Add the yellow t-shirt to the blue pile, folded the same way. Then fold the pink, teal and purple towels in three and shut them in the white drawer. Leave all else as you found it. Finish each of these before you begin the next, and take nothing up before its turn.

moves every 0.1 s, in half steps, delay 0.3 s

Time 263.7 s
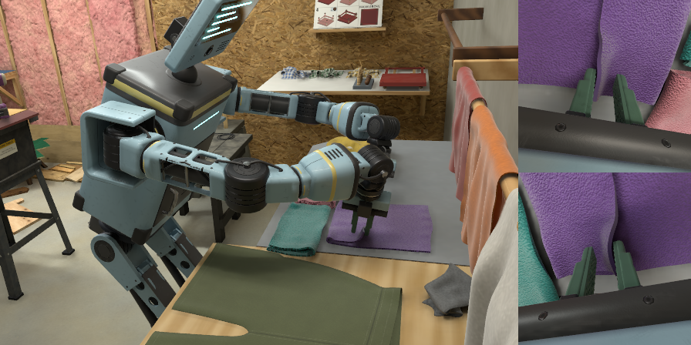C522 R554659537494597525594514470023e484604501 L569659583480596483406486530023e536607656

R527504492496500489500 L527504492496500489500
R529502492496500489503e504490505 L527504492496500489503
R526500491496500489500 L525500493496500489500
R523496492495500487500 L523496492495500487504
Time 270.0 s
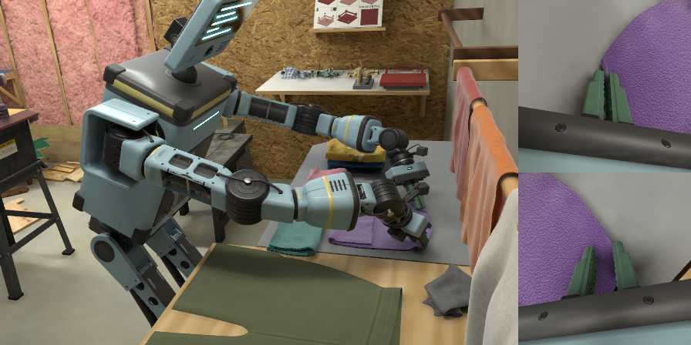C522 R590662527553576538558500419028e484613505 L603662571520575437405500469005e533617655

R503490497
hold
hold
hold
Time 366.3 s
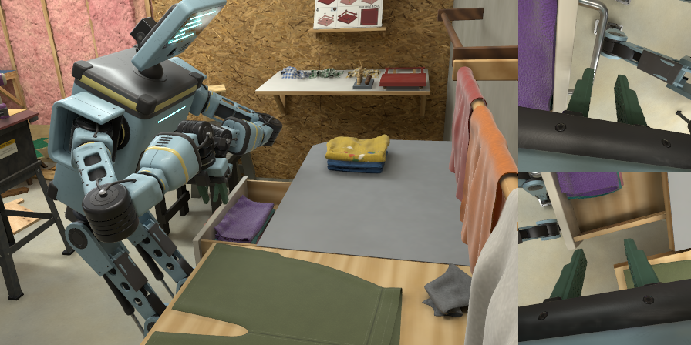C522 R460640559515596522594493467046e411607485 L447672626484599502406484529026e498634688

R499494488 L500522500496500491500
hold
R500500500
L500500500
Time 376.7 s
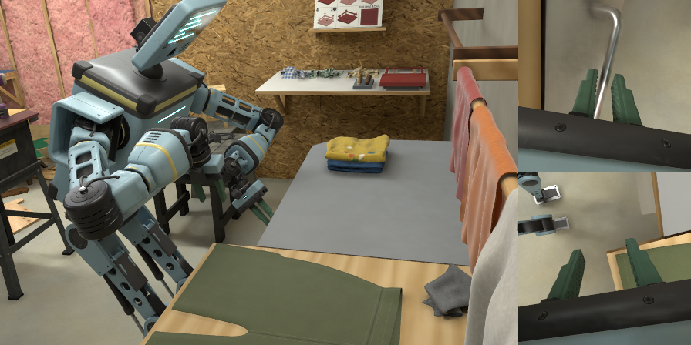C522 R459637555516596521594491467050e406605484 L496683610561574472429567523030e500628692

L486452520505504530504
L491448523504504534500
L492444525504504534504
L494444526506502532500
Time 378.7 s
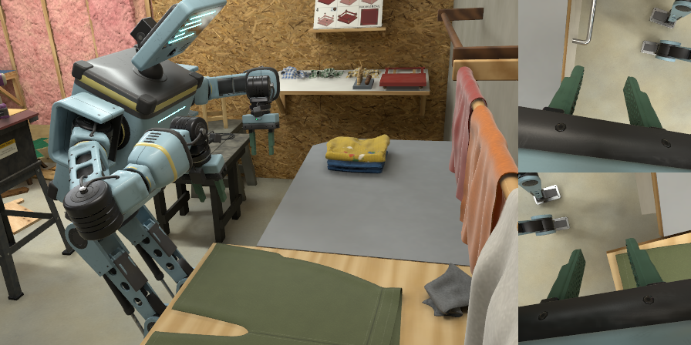C522 R459637555516596521594491467050e406605484 L493637637498598479406506533049e498595725

hold
hold
hold
hold
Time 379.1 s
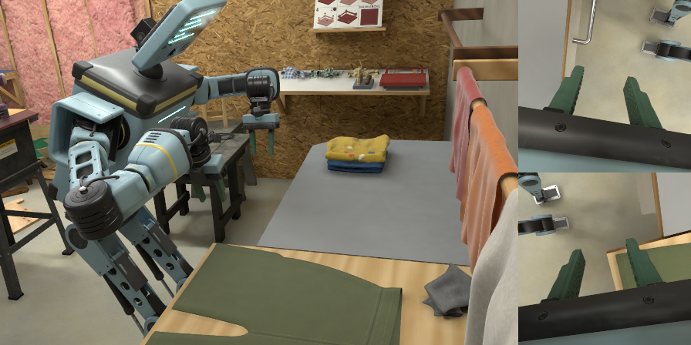C522 R459637555516596521594491467050e406605484 L493637637498598479406506533049e498595725

hold
hold
hold
hold
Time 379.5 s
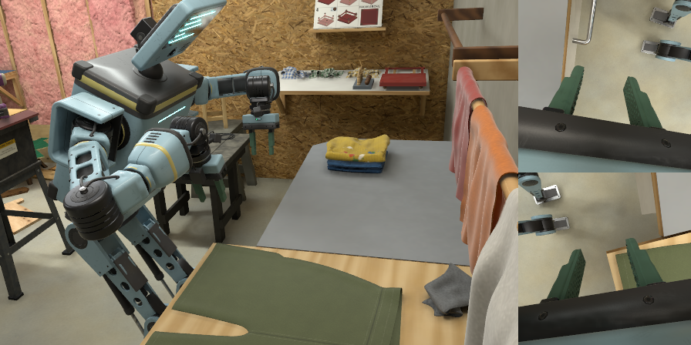C522 R459637555516596521594491467050e406605484 L493637637498598479406506533049e498595725

done
